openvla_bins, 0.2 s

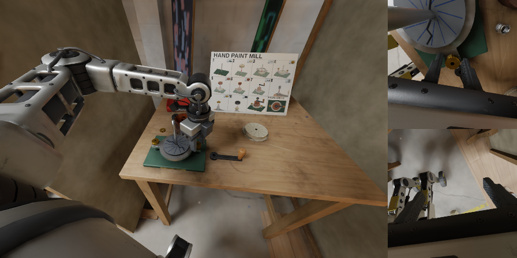R 441 216 148, 0 74 67, 91 28 -31, 110. L 14 54 462, 1 74 67, 67 -50 55, 35. Base. Head 25 42. Camera 415, 0 -74 -67

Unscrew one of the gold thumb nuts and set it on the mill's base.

128 128 128 128 128 128 255 128 128 128 128 196 189 81 128 128 128 128 128
